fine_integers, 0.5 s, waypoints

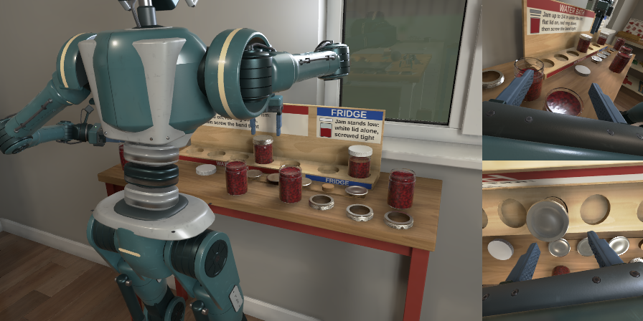R 498 -53 145, 1 1 -100, 19 -98 -1, 77. L 334 429 130, 59 -79 -17, -80 -59 -1, 88. Base. Camera -656 -590 531, 82 45 -36, 47 -88 -5
49809,-5314,14542,-31200,-2941,-188,7651,33440,42928,12964,18204,-9293,15437,8845,0,0,0

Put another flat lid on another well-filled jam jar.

43236,-11063,8542,-29337,-11167,55,7631,33477,42910,12973,18209,-9295,15437,8845,-1,-29,0
